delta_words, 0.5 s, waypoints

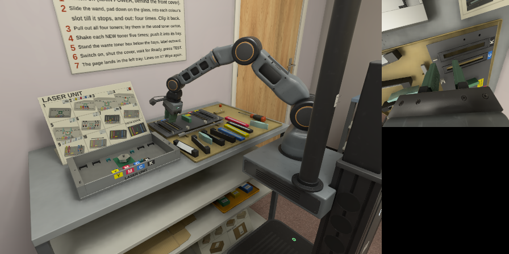R -117 392 1008, -23 96 16, -54 -26 80, 30. Base. Camera 495, -1 40 91, 100 4 0

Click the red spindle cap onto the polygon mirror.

R right 117 up 1 away 166 tipaway 12 ccw 17 tipright 11 B500500500
